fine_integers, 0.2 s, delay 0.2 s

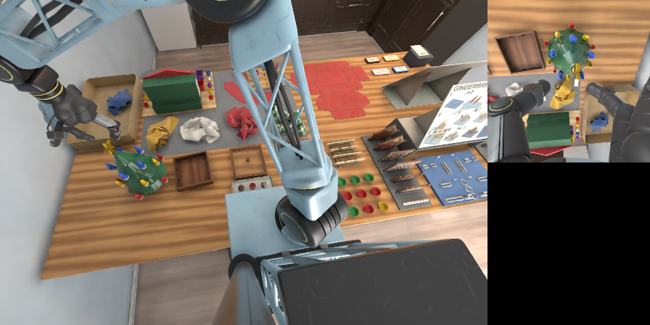R 400 608 1165, 1 6 -100, 9 99 6, 60, tips 0 -43 176, 30 123 158, 0 40 178, -30 124 157. Base. Camera 1 196 1655, 43 -7 -90, -15 -99 0
40022,60756,116503,1395,31342,965,5960,0,-4269,17550,3034,12313,15847,0,4021,17793,-3034,12442,15675,0,0,0

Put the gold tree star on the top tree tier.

40317,51213,119426,1405,31369,935,6014,0,-4308,17553,3034,12467,15703,0,4025,17791,-3034,12418,15749,7,1,1
